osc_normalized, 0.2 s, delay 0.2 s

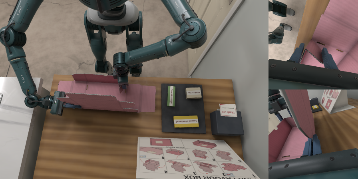R 530 -118 67, 1 97 -25, 100 -1 0, 2. L 391 95 50, 6 -1 -100, 99 14 5, 51. Base. Camera 724 186 920, -32 -4 -95, -5 100 -3

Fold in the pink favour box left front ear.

[0.000, 0.000, 0.000, 0.000, 0.000, 0.000, 1.00, -0.028, -0.039, -0.006, 0.009, 0.026, -0.025, 0.56, 0.000, 0.000, 0.000]
